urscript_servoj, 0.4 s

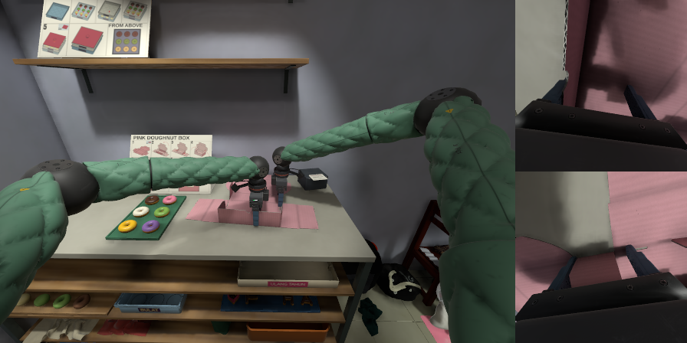R joints -57 131 37 95 111 -62 -31, 813 -435 14, 0 0 -100, -89 46 0, 86. L joints 96 0 -101 82 97 -80 -37, 731 -284 21, 0 0 -100, 88 -47 0, 90. Torso joints 546. Base. Camera 147 -41 509, 84 -35 -42, -39 -92 0
servoj([-0.9890, 2.2942, 0.6376, 1.6578, 1.9379, -1.0903, -0.5484]) # right
rq_move(55) # right
servoj([1.6777, -0.0085, -1.7589, 1.4268, 1.6975, -1.3955, -0.6413]) # left
rq_move(47) # left
set_torso([0.546])
set_base([0.000, 0.000, 0.0000])

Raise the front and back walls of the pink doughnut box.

servoj([-0.9997, 2.2960, 0.6352, 1.6562, 1.9356, -1.0802, -0.5431]) # right
rq_move(56) # right
servoj([1.6827, 0.0087, -1.7634, 1.4680, 1.6964, -1.3896, -0.6281]) # left
rq_move(154) # left
set_torso([0.547])
